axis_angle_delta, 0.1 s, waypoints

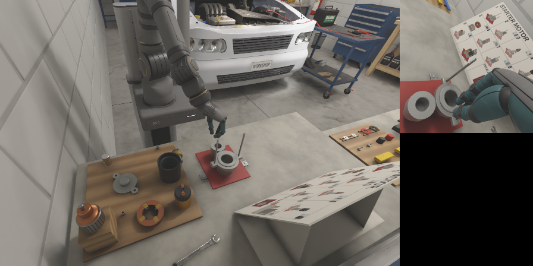R 397 115 973, -1 0 -100, 79 62 0, 3, tips 12 31 106, 18 47 107, 3 48 106. Base. Camera 799 -112 1379, -68 30 -67, 37 93 4

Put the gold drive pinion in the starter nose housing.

position: -1.0 -3.9 -3.5; rotation: 0.00 0.74 0.67 5.5; gripper: 5.6; thumb: 0.0 -2.7 -0.1; index: -0.1 2.7 -0.2; middle: 0.0 2.6 -0.1
base: 0.1 0.0 0.1
